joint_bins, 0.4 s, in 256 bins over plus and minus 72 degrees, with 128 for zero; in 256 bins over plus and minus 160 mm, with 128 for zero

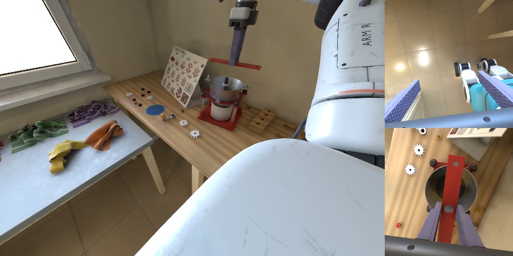R joints -26 128 18 49 124 -103 -33, 415 -606 304, 0 0 -100, 19 -98 0, 32. L joints 3 125 39 123 -38 98 -130, 257 270 308, 0 0 -100, 0 -100 0, 128. Torso joints 394. Base. Head -46 43. Camera 128 -60 469, 51 -52 -68, -72 -70 0

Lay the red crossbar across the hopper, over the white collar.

127 125 129 145 127 139 137 0 128 128 128 128 128 128 128 255 128 128 128 128 128 128
